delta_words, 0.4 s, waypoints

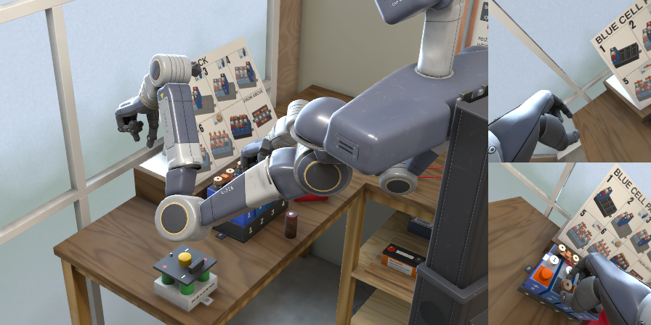R 40 938 1448, 0 100 -1, -80 0 60, 13, tips 16 28 124, 16 67 125, 7 45 70, -10 42 62, -22 41 56. L -223 761 1343, 0 100 0, 78 0 -62, 14, tips 15 -26 125, 15 -67 125, 6 -44 74, -10 -40 66, -22 -39 59. Base. Camera 1085, 1 52 85, 100 -1 0

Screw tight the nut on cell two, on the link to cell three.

R right 0 close 13t487510499i513490499m500500500r500500500l500500500 L right 0t500500500i500500500m500500500r500500500l500500499 B500500500
